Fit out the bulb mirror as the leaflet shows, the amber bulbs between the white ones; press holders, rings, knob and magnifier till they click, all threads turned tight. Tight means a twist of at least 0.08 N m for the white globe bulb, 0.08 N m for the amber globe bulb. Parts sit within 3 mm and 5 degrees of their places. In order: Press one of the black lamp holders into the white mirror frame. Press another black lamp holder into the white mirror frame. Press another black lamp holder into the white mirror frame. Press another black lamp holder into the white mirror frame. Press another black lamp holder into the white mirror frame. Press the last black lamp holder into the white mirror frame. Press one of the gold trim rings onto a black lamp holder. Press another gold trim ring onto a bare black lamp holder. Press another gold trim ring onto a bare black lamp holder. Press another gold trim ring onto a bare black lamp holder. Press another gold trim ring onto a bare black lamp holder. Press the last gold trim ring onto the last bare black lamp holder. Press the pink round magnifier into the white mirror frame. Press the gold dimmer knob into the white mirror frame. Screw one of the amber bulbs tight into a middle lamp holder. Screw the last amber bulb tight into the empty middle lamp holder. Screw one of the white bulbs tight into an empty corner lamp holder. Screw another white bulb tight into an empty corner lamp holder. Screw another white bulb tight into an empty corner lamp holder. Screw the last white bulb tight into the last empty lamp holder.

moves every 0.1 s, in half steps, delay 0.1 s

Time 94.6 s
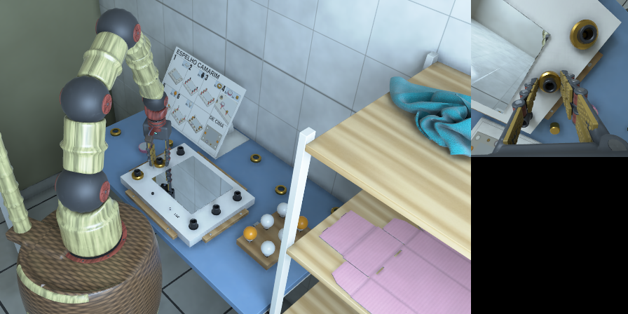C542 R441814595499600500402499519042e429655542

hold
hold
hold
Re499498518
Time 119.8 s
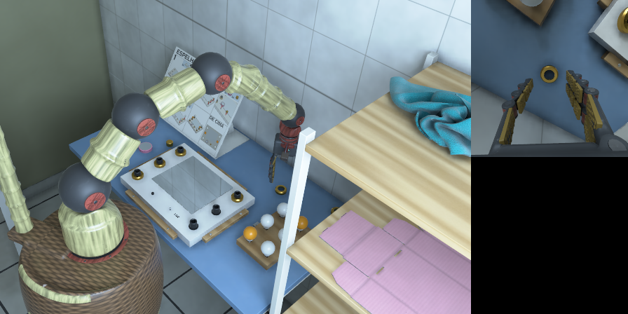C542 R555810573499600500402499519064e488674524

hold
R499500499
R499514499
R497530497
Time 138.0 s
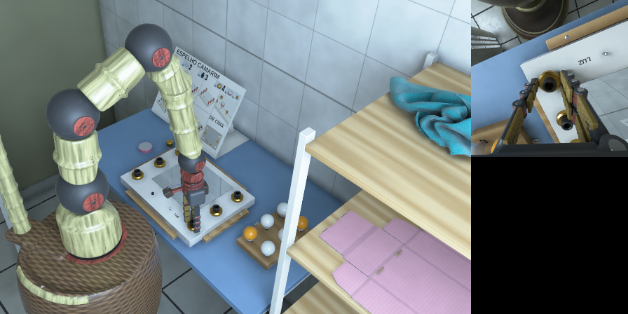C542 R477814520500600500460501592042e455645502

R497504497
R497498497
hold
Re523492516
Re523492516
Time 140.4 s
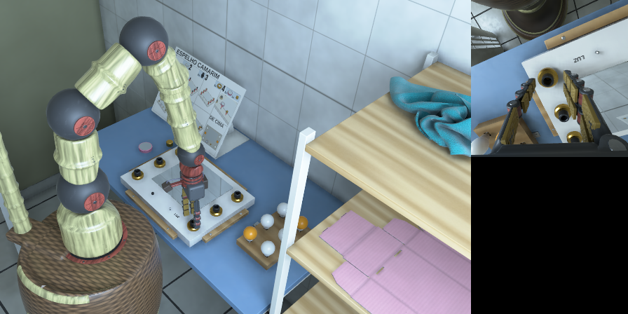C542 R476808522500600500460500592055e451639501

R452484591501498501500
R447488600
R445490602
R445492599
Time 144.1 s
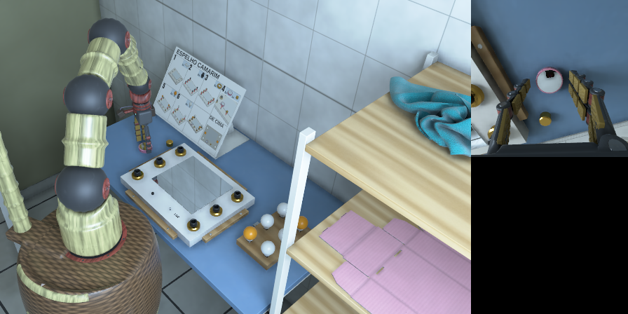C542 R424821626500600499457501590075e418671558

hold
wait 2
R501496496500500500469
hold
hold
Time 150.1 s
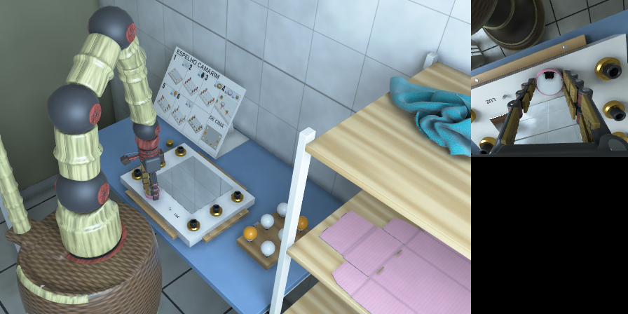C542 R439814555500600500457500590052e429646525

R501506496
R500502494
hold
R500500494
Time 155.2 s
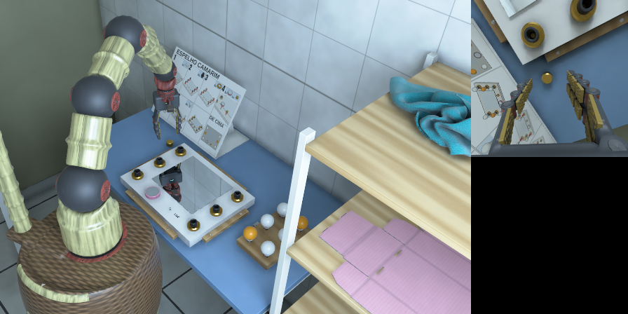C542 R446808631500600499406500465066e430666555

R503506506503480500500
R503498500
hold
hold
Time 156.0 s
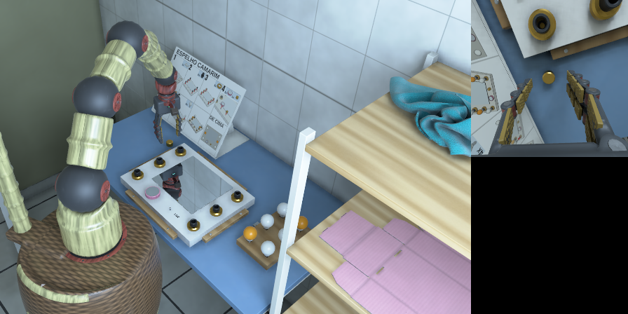C542 R447816633500600499412500453063e431673559

R500532497
R500522497
R501512496
hold
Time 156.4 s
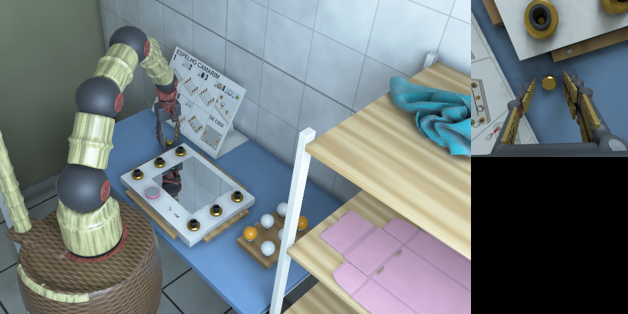C542 R447822633500600499412500453052e431677561

hold
hold
hold
R500496497500500500466
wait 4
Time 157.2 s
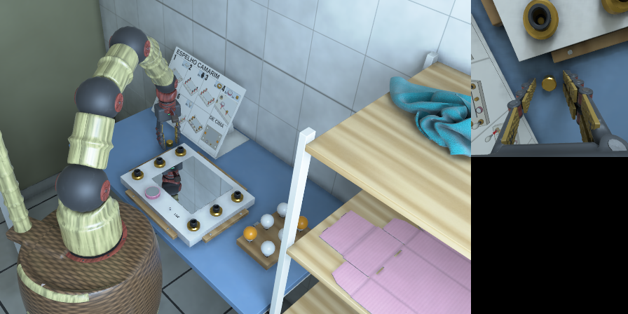C542 R447822633500600500412500453052e431677561

hold
hold
hold
hold
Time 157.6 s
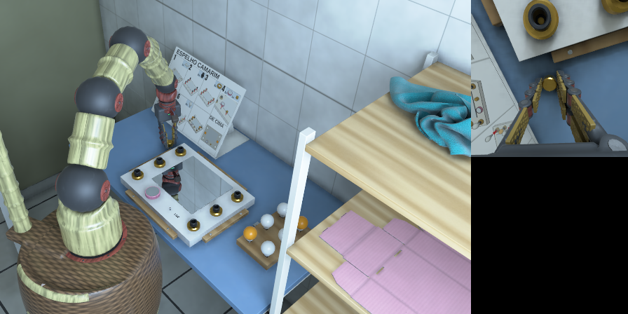C542 R447822633500600500412500453027e431677561

hold
hold
hold
R500492497501500501490
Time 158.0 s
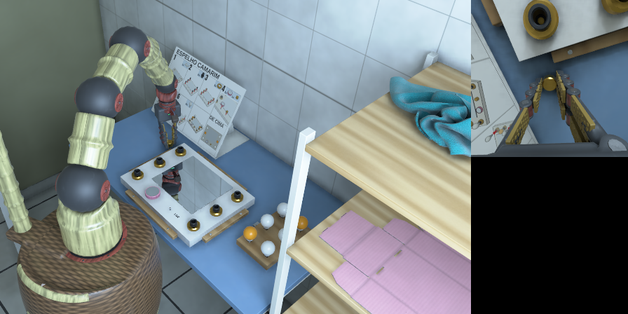C542 R447822633500600500412500453026e431677561

R503472494501502501500
R504450487
R505434462500502500500
R507432436
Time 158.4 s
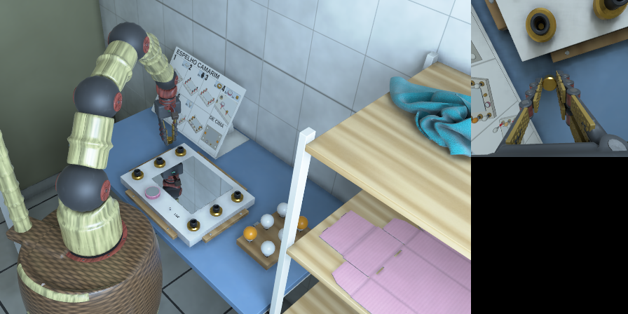C542 R447816631500600501411500454026e431673559

R509442416500502500500
R510454406497502500500
R511466402497502500500
R512474400497502500500
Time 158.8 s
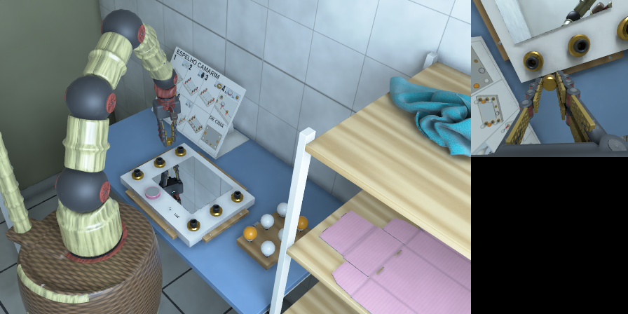C542 R448804613500600501410500456026e431658546

R512480397497502500500
R514482396497502500500
R512486395
R512490395497502500500
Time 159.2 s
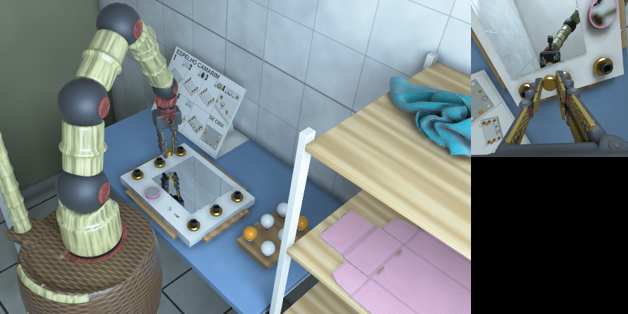C542 R451800589500600501410500457026e432645530

R512494395
R514498396499504499500
R512500395
R512502395
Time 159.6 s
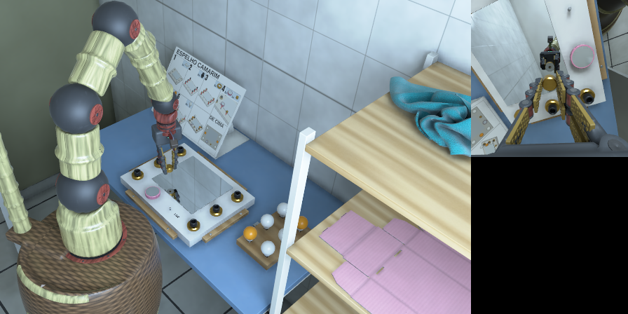C542 R453800569500600501409500459026e433641521

R512506397499502501500
R512512397
R511520405499502499500
R510528415
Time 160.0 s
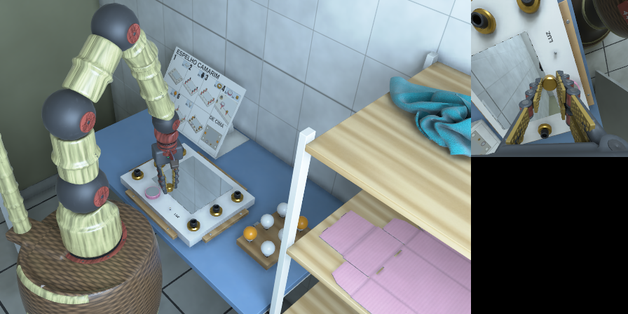C542 R455802547499600501408499460026e435637511

R507530442499502499500
R504528471
R501518490499502499500
hold
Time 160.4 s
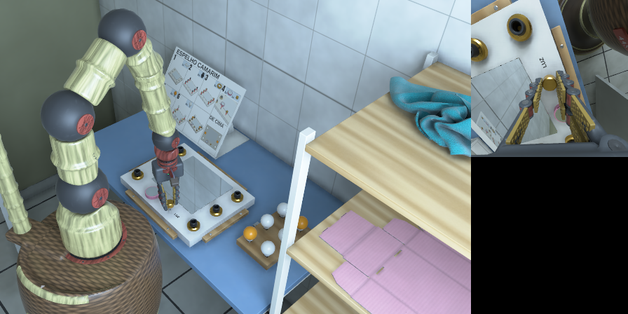C542 R456809537500600500408500461026e438640510

R500496497500500500500
R500496497
hold
hold
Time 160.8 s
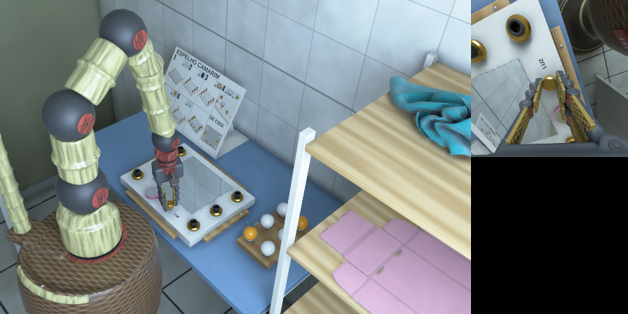C542 R456809537500600500408500461026e439640510

hold
R500498500
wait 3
R500500500
R500502500
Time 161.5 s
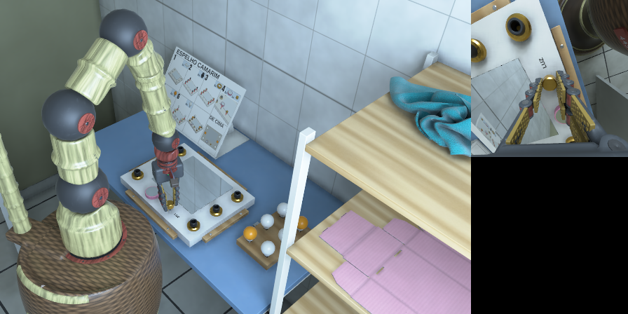C542 R456809537500600500408500461026e439641510

R500506500
R500506497
R500506497
R500506497
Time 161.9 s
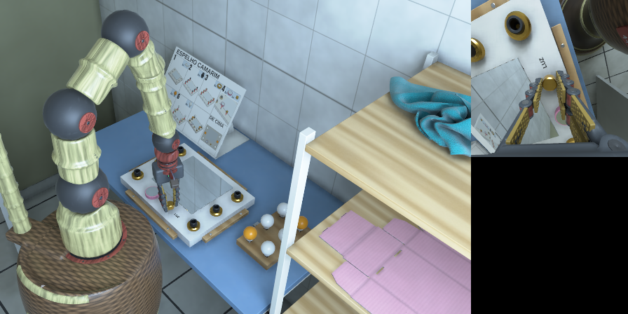C542 R456811538500600500408500461026e440642512

R500506497
R500504497
R500502497
hold
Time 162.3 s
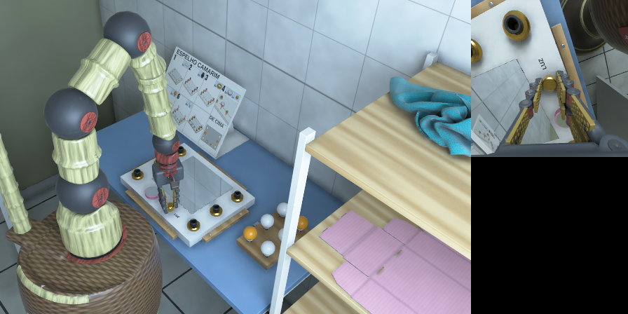C542 R456813537500600500408500461026e441643513

hold
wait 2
R500498500
R500502500
R500506497
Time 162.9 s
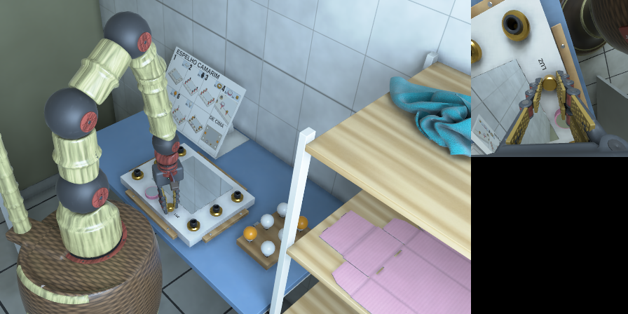C542 R456813537500600500408500461026e441643513

R500508497
R500508497
R500512497
hold
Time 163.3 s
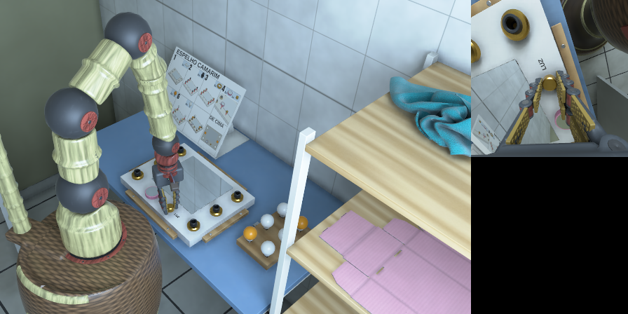C542 R456814537500600500408500461026e441644514

hold
R500504497
R500500497
hold
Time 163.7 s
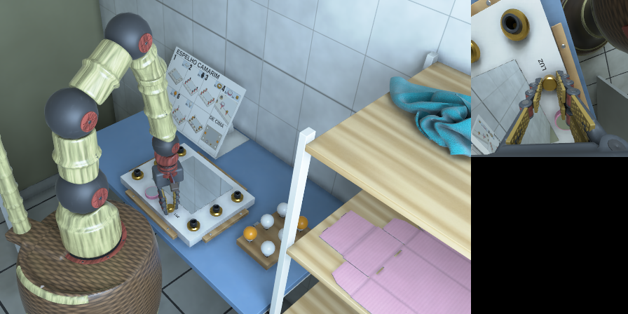C542 R456814537500600500408500461026e441644514

R500498497
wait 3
R500498497500500500514
hold
hold
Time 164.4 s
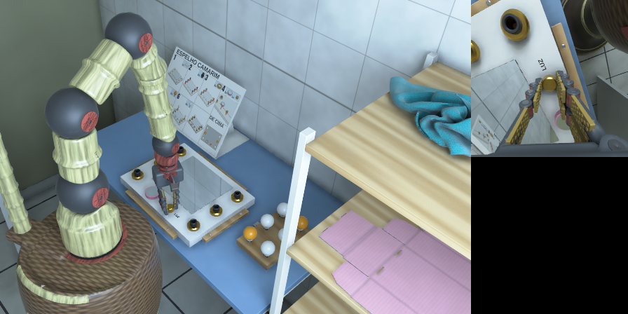C542 R456814537500600500408500461026e441644514

hold
hold
hold
R500498500
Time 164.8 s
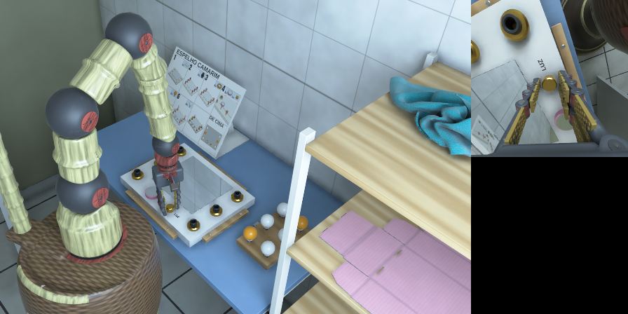C542 R456814537500600500408500461038e441644514

hold
hold
hold
R504478496500510500524
R512458492500520500500
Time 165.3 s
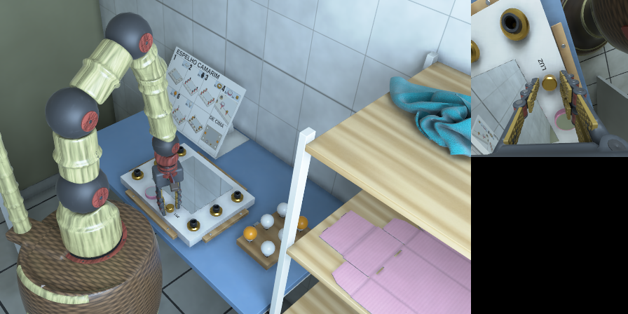C542 R456814538500600500408500461040e441644514

R539454481500524500500
R568462467500524500500
R592468462500524500500
R600474458500524500500
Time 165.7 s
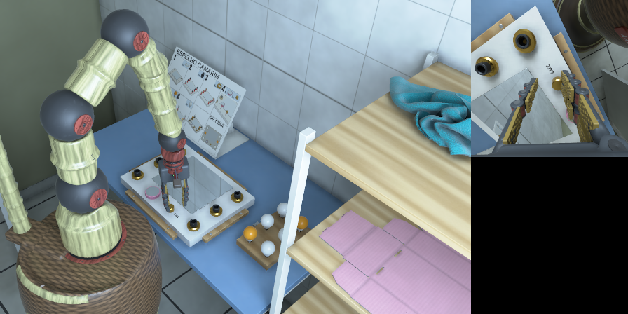C542 R464806534500600501403500477049e442639506

R601476457499524499500
R601478454499524499500
R601480454499524499500
R601482454497524497500
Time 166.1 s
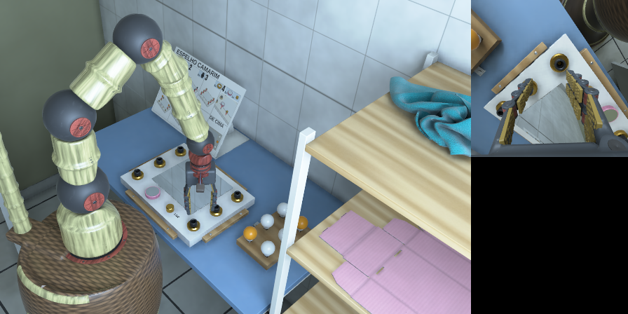C542 R485801525499600501400499494064e450637497

R601484457497524497500
R601484457497524497500
R597486456499524499500
R590486460499524499500
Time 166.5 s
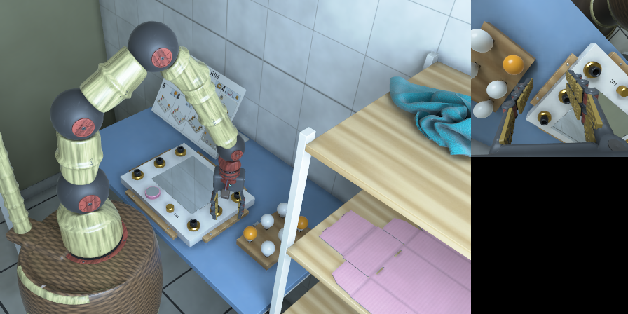C542 R507798516499600501401499512064e459639492

R569490468499524499500
R547492478497522497500
R522494488497514497500
hold
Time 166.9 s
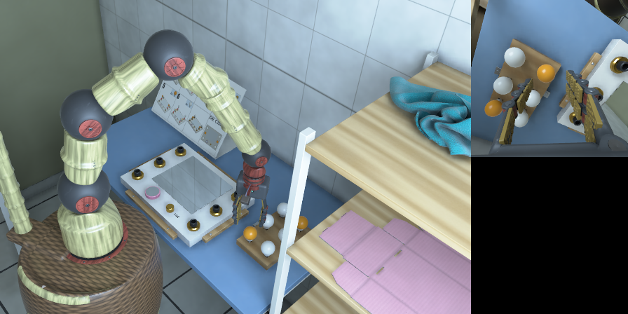C542 R522796509499600501404499529064e466641488

hold
R497498500
hold
hold
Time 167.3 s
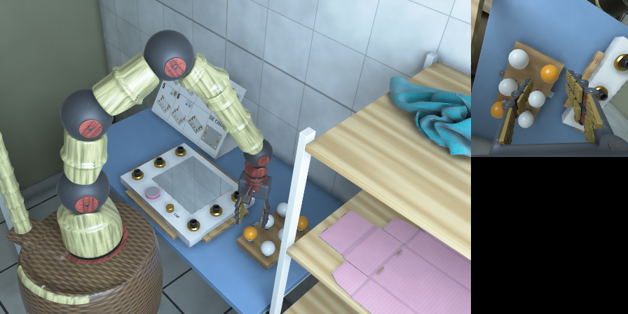C542 R523796509500600500405500531064e467641488

hold
R496496499
hold
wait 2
R497522500
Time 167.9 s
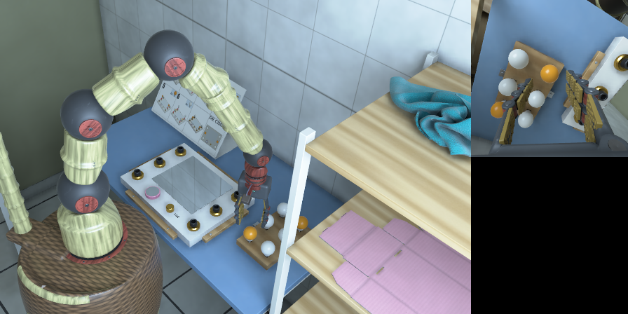C542 R523796509500600500405500531064e467641488

R496546499
R496554499
R499544499501500499500
R499536499
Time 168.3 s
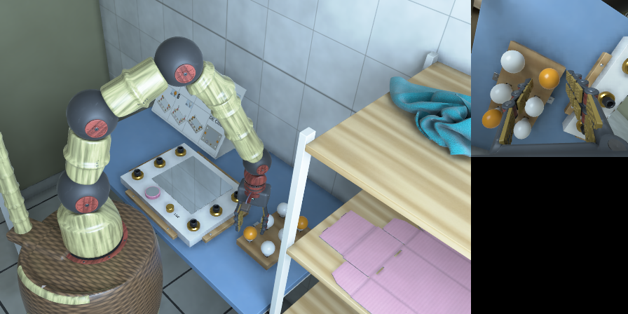C542 R523805509499600500405500531064e472646490

R496528499
R496514499
hold
R499496499
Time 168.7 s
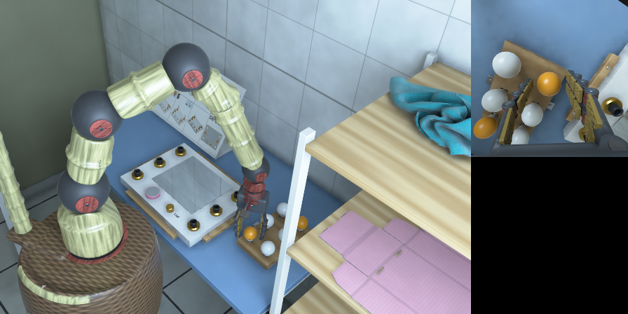C542 R523811509500600500405500531064e475650492

hold
R499498499500500500476
hold
hold
hold
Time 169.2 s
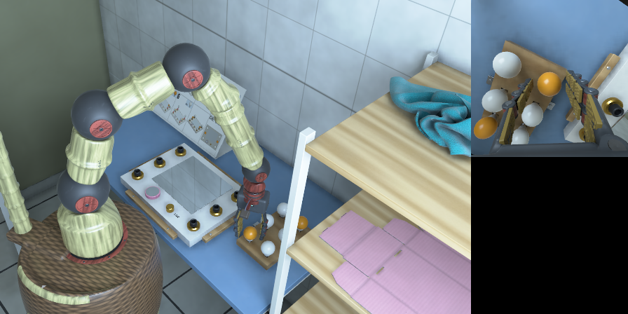C542 R523811509500600500405500531061e475650492

hold
hold
hold
hold
R497494500500498500497
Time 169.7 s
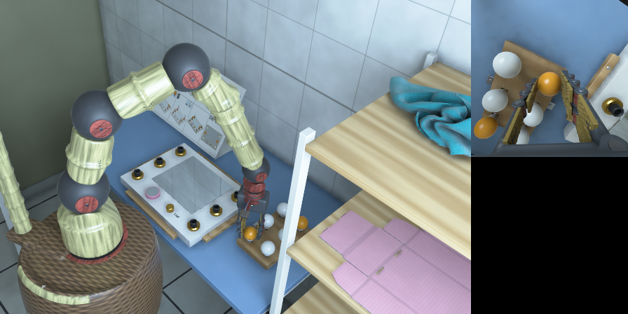C542 R523811509500600500405500531042e475650492

R497482500500486500500
R497468500500472500500
R493458502500466500500
R486456506500466500500
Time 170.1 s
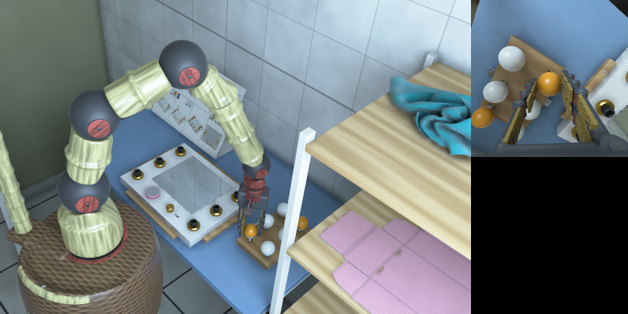C542 R523807509500600500402500518042e474648491

R476454521500466500500
R462458536500466500500
R451462548500466500500
R444468552500466500500
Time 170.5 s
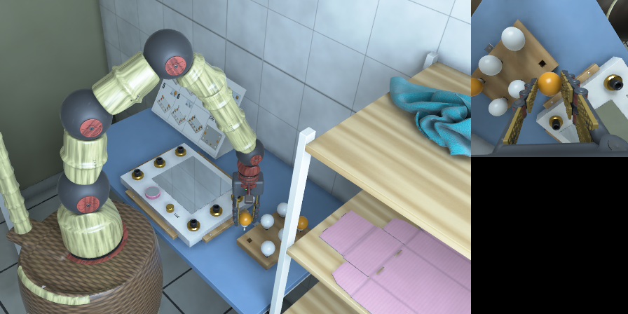C542 R517798515500600500400500492042e466642491

R442474552500466500500
R442478552501466501500
R442482552501466501500
R443486551501466501500
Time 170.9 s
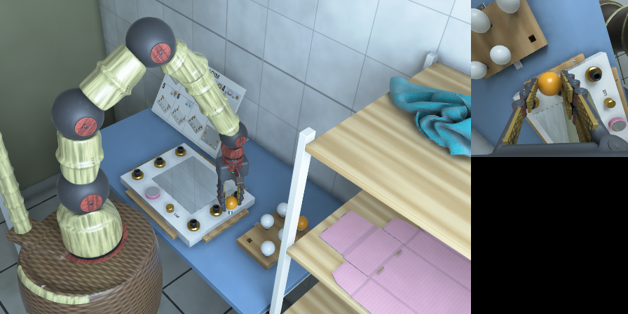C542 R505793527501600500406500467042e456637495

R450496546501466501500
R459504539501466501500
R473514524500466503500
R486518509500468503500
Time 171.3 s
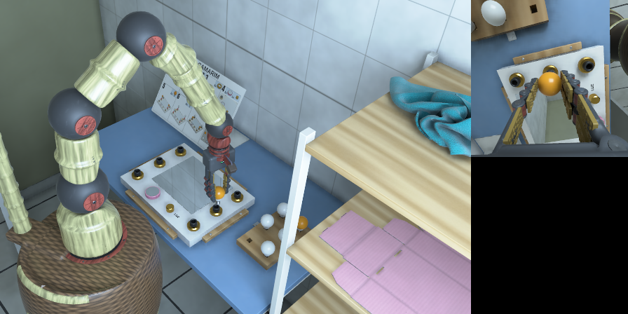C542 R495794536500600500419500441042e451637501

R496512502501480501500
hold
hold
hold
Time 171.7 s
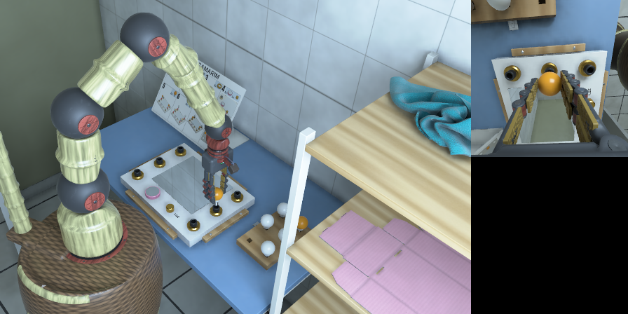C542 R495796537499600500425500434042e452638501

R499500499
R500504500
R500506500
R499508499
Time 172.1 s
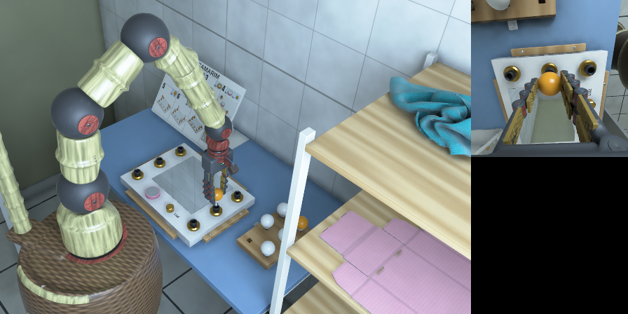C542 R495797537499600500424500434042e452638502

R497508497
R497508497
R499506499
R499506499
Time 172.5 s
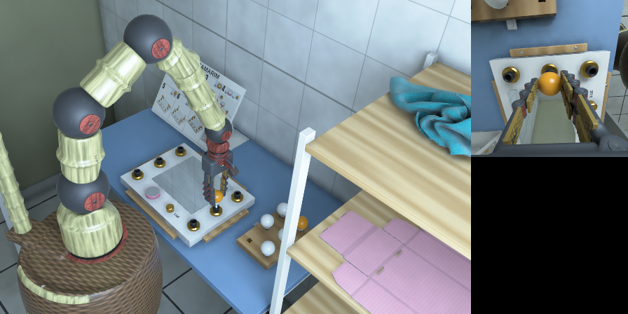C542 R495799537499600500424500434042e454639503

R499506499
R497506497
hold
hold
